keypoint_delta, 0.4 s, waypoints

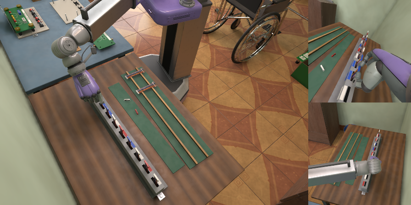R -169 688 499, 19 98 7, 50 -4 -86, 3, tips 18 30 104, 18 65 103, 7 32 70, -8 29 64, -17 30 57. Base. Camera 1593, 6 81 58, 100 -7 0

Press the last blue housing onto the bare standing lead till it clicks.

R500502499502501498497501506t501516493i503485494m500500500r500500499l501500500 B500500500
